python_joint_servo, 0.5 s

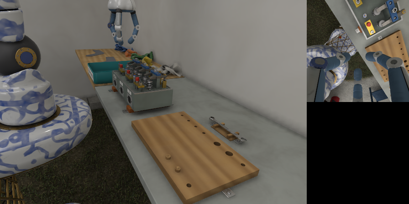R joints -35 -6 -17 114 -1 72 80, 368 97 277, 0 1 -100, 49 -87 -1, 36, tips 0 -26 146, 23 13 147, -23 13 147. Torso joints 516. Base. Camera 163 -577 354, 41 82 -41, 90 -43 4
arm.servo_j([-0.613, -0.108, -0.292, 1.985, -0.019, 1.251, 1.390])
arm.gripper.move(0.036)
arm.move_thumb(0.000, -0.026, 0.146)
arm.move_index(0.023, 0.013, 0.147)
arm.move_middle(-0.023, 0.013, 0.147)
torso.move(0.516)
base.move(0.000, 0.000, 0.000)

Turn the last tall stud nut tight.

finish()
